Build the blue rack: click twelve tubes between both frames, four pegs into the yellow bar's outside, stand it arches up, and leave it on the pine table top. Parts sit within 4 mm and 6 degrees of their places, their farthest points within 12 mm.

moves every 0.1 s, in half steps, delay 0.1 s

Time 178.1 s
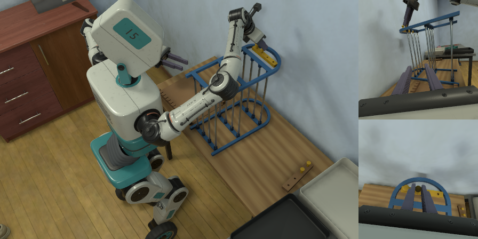C551 R575760560549582530553500415018e524725470 L485814596585500447447500415040e366770626

R503526501498500504500
R504538500496500505500
R504540500494500506500
R504544500
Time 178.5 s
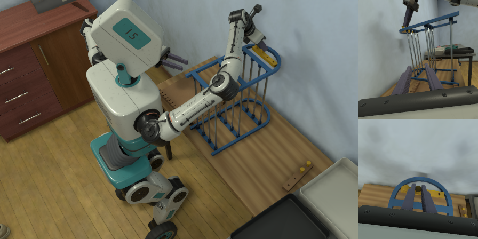C551 R575762561548582530553500415018e524726470 L484814595585500447447500415040e366770626

hold
hold
R502518499497500502500e498498501
R500504500498500501510e496492498
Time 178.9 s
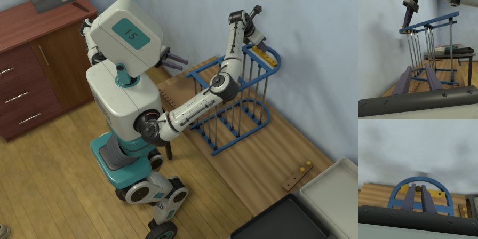C551 R575763561548582530553500415018e525727470 L484814595585500447447500415040e366770626

R500500500501500502508e499496498
hold
hold
hold
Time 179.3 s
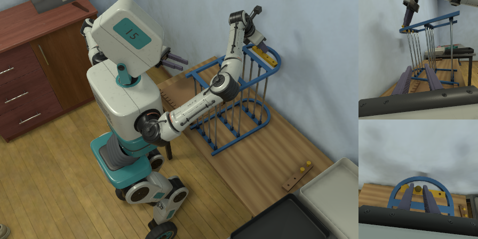C551 R575763561548582531553501415026e524726469 L485814596585500447447500415040e366770626

hold
hold
R500492500
R501480497500500500510
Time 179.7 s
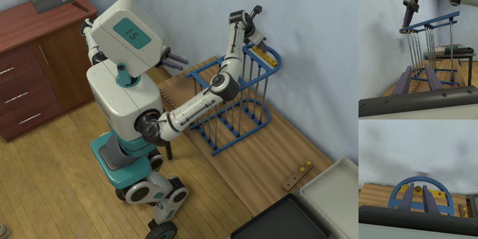C551 R575763561548582530553500415026e524726470 L485814596585500447447500415040e366770626

R504468488
R511464472500502500500
R522470449500506500500
R531480424502508499500
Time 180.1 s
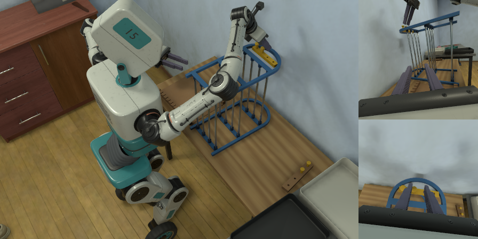C551 R577756556548582530552500415036e523724469 L485814596585500447447500415040e366770626

R537494411502508499500e511500423
R540506405503510501500e510506421
R538516406503510501500e510516421
R538528406500508500500e509522424
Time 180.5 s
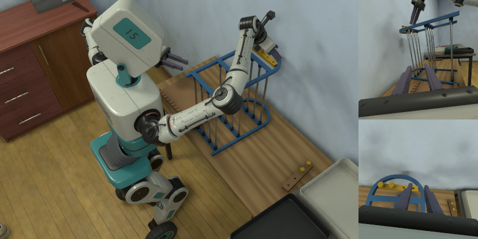C551 R585755536551581528546502411036e525724453 L485814596585500447447500415040e366770626

R537538408500508500500e508526426
R535546412500510500500e506530430
R533554416498510501500e502534435
R532558419498508501500e500536439
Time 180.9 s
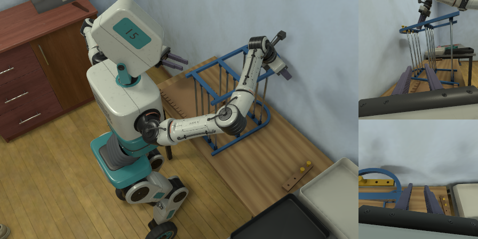C551 R593764516553581525540502408036e527730436 L485814596585500447447500415040e366770626

R531564422498508501500e498542440
R531566424500508500500e496542444
R529570425500508500500e492536449
R527572429498508501500e490536454
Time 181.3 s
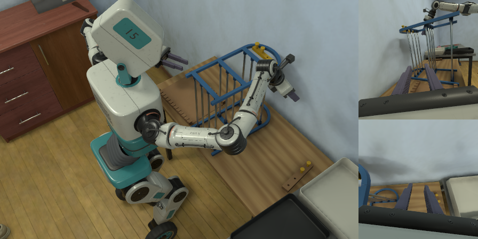C551 R600778499554581522534502406036e527739423 L485814596585500447447500415040e366770626

R526574432498508501500
R525578435498508501500
R525580437498508501500
R524582440499508498500
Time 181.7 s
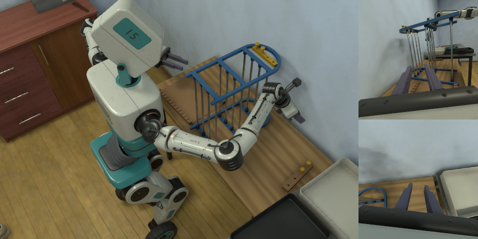C551 R605795484554582518529502404036e525748413 L485814595585500447447500415040e366770626

R522584441499508498500
R520586445498510501500e490522480
R519588448498510501500
R520590452499508498500
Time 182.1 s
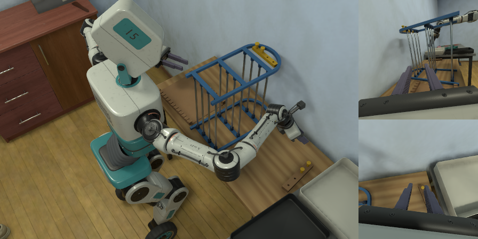C551 R610815471556582513522500402036e522755407 L485814595585500447447500415040e366771626

R516594454500508500500
R516592457500508500500
R512582467500508500500
R510572475500506500500
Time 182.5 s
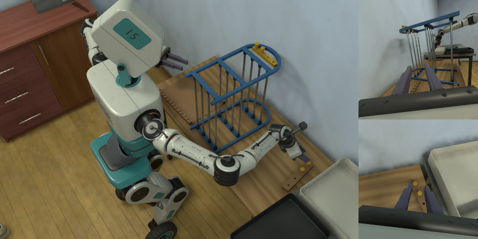C551 R614835461556582509516500401036e522761406 L485814596585500447447500415040e366771626

R505550485e508506509
R501528494
R500510500
hold
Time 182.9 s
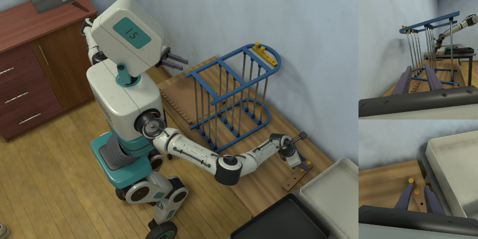C551 R615845459556582508514500401036e523763407 L485814596585500447447500415040e367770626

hold
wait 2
R500512500
R498526501
R498538501e506518506
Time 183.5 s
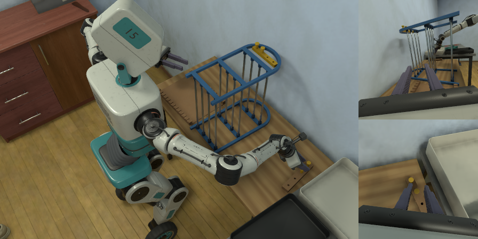C551 R615847459556582508514500401036e524763408 L485814596585500447447500415040e367770626

R498542501
R498534501
R500522500
hold
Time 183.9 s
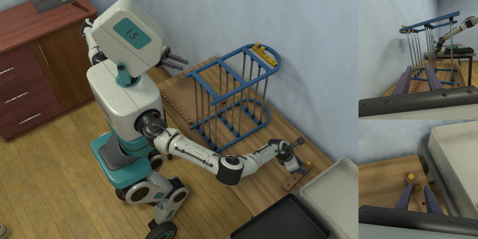C551 R615854459556582508514500401036e525766409 L485814595585500447447500415040e366770626

hold
R500500500
R500500500500500500464
hold
hold
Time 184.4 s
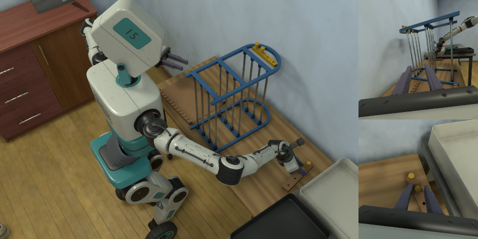C551 R615855459557582508514500401036e525767410 L485814596585500447447500415040e366770626

hold
hold
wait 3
R500494500
R499482503
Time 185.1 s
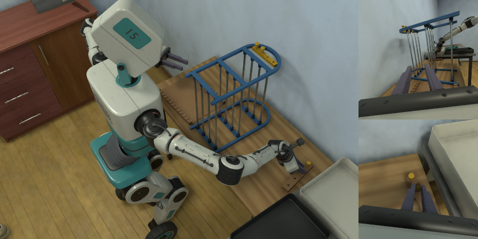C551 R615855459556582508514500401018e525767410 L485814596585500447447500415040e366770626

R495464508
R491446515500498500500
R484430527500496500500
R477420538499494498500
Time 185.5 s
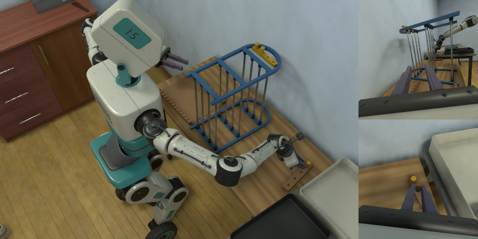C551 R613846462557582509515500401018e524765408 L485814596585500447447500415040e366770626

R475412546499492498500
R474410549498492501500e498474501
R473410552498492501500e501468506
R473410552499492498500
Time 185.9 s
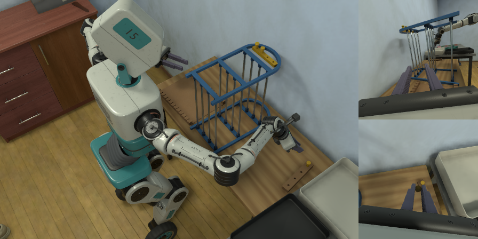C551 R607826472557582512521499402018e522761406 L485814595585500447447500415040e366770626

R473410552499492498500
R474412554500492500500
R477412554500492500500
R477410554497490499500
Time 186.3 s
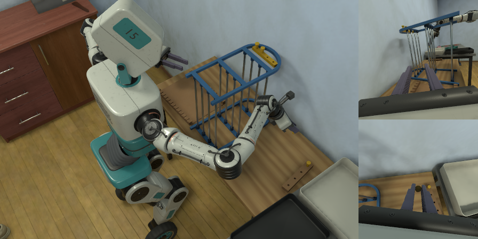C551 R601806484556581515527499404018e524755409 L485814596585500447447500415040e366770626

R476410555497490499500e511460533
R476412555499492498500e509454537
R478412556499492498500e507452541
R479412558500492500500
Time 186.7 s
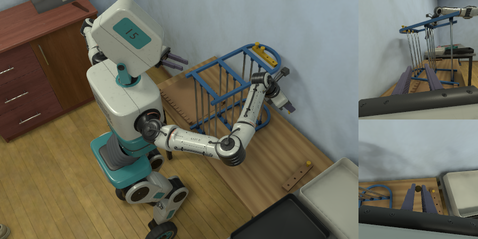C551 R596786496556581517534497406018e526746416 L485814596585500447447500415040e366770626

R480414562500492500500
R479420565500492500500
R479424572500492500500
R476430579500492500500
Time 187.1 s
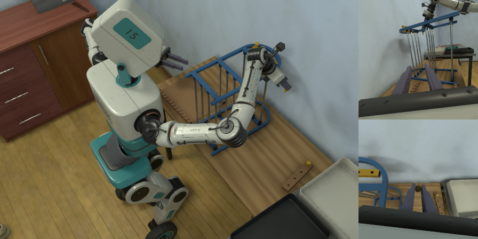C551 R591767510555581521540497408018e528737428 L485814596585500447447500415040e366770626

R476442586500490500500e497460570
R474454591503490501500e494464574
R473468597503490501500e494474577
R474482601503490501500e494484581
